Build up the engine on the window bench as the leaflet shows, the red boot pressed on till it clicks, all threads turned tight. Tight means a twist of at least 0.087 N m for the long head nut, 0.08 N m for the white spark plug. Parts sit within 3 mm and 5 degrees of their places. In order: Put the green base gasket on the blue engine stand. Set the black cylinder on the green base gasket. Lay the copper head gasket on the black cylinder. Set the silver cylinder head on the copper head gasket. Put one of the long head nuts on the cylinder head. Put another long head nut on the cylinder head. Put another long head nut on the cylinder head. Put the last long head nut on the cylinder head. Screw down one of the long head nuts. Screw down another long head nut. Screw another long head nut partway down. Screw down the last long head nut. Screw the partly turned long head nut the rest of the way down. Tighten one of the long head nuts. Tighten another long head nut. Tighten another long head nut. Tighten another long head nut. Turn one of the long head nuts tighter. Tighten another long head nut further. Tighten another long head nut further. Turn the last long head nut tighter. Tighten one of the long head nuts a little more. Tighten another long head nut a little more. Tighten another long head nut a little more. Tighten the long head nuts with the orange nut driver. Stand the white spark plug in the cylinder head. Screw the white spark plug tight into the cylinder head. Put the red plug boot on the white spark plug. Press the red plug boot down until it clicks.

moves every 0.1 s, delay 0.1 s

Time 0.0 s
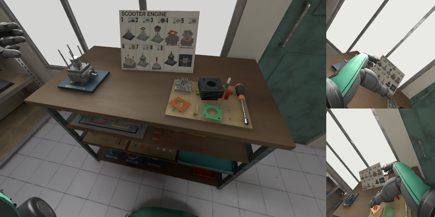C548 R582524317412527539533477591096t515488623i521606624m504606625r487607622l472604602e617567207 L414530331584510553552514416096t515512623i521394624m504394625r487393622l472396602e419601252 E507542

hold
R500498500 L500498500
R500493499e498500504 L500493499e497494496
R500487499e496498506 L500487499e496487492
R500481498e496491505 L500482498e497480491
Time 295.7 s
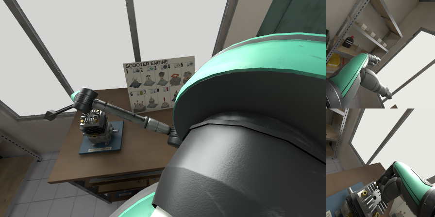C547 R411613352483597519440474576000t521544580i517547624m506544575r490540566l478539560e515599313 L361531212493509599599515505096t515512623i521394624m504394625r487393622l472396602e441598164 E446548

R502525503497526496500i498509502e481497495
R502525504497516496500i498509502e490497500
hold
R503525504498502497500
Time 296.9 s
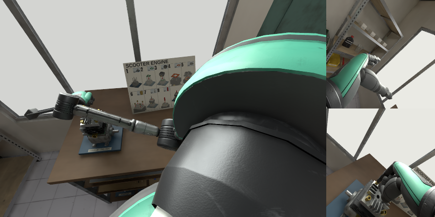C547 R413613350491597521465477591000t521544580i516557627m506544575r490540566l478539560e507597310 L361531212493510599599514505096t515512623i521394624m504394625r487393622l472396602e441598162 E446548

R500488499i501495499
R500492498i501491498
hold
Ri501495498
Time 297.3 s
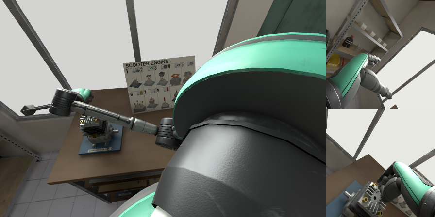C547 R412609350492597521465478591000t521544580i517552626m506544575r490540566l478539560e506596311 L361531212493510599599515505096t515512623i521394624m504394625r487393622l472396602e441598163 E446548

Ri500498499
Ri500499500
hold
R500500501500489500500
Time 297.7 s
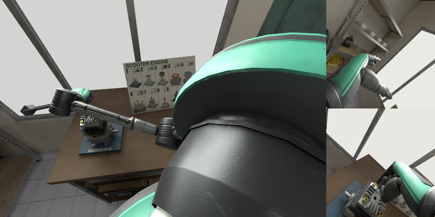C547 R412609350492597521465478591000t521544580i517549625m506544575r490540566l478539560e506596311 L361531212493510599599515505096t515512623i521394624m504394625r487393622l472396602e441598162 E446548

R501500502500471499500
R502499503500458499500
R502498503500453500500
R501498503500453501500
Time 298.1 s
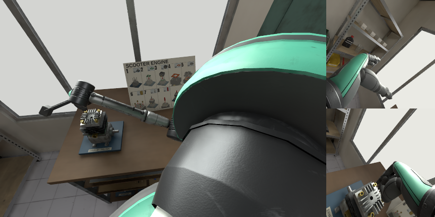C547 R412610351485598515428479566000t521544580i517548625m506544575r490540566l478539560e516595317 L361531212493510599599515505096t515512623i521394624m504394625r487393622l472396602e441598162 E446548

R500498503500453501500
R499499503500453501500
R499499503500453501500
R499499504500453501500
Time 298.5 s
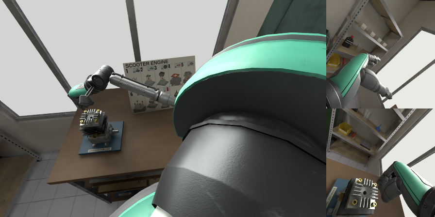C547 R412610351480598501402480505000t521544580i517548625m506544575r490540566l478539560e525586330 L361531212493510599599515505096t515512623i521394624m504394625r487393622l472396602e441598162 E446548

R498499503500453501500
R497499501499454501500
R497500499499455500500
R497501499500463500500
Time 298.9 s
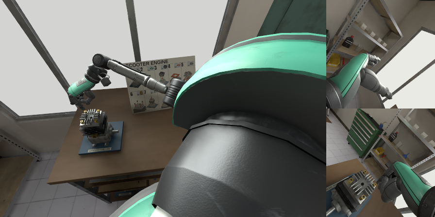C547 R412610351483598487422479442000t521544580i517548625m506544575r490540566l478539560e513577336 L361531212493510599599515505096t515512623i521394624m504394625r487393622l472396602e441598162 E446548

R499504499500480500500
R501508499
R502510500
R501510501
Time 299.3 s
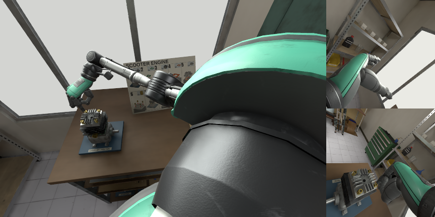C547 R412612351487598482440478423000t521544580i517548625m506544575r490540566l478539560e499569336 L361531212493510599599514505096t515512623i521394624m504394625r487393622l472396602e442598162 E446548

R500511501
R500514500
R500519500
R501522501501503499500i499503501
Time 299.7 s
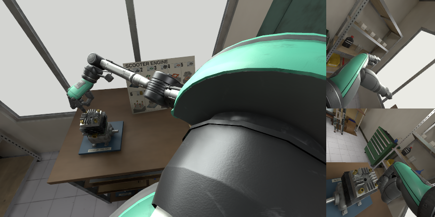C547 R411613352485597482440477424000t521544580i518545623m506544575r490540566l478539560e497570336 L361531212493510599599515505096t515512623i521394624m504394625r487393622l472396602e441598163 E446548

R502523503500509498500i499505502
R503522504500517497500i499506502
R504522504500526497500i499507502
R503521503499532498500
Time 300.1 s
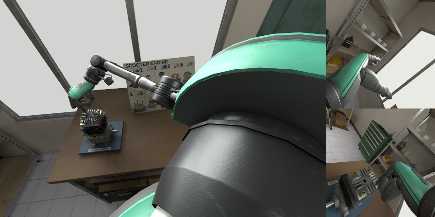C547 R410614352483597486427478435000t521544580i518545624m506544575r490540566l478539560e503574336 L361531212493509599599515505096t515512623i521394624m504394625r487393622l472396602e441598164 E446548

R503521502499535498500
R503520501499535498500i499506502
R503520501499534498500
R502520500499533498500i499506502
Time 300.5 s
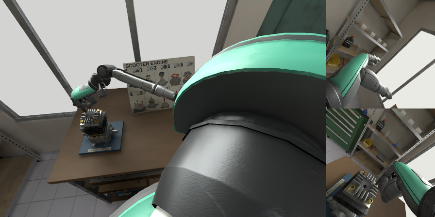C547 R411614352478597495405477479000t521544580i518547624m506544575r490540566l478539560e520582335 L361531212493510599599515505096t515512623i521394624m504394625r487393622l472396602e441598163 E446548

R502520500499533498500e514519483
R501520499499534498500
R501520499498534498500i499506502
R500520499498534497500
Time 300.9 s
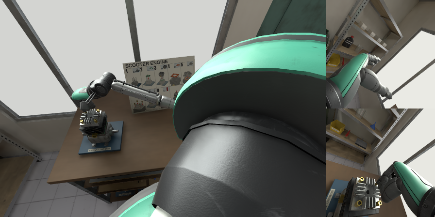C547 R411614352477597507407476527000t521544580i517547624m506544575r490540566l478539560e526588329 L361531212493510599599515505096t515512623i521394624m504394625r487393622l472396602e440598163 E446548

R500520500498535497500
R500520500498535497500
R500520500498535497500
R500521501498535497500
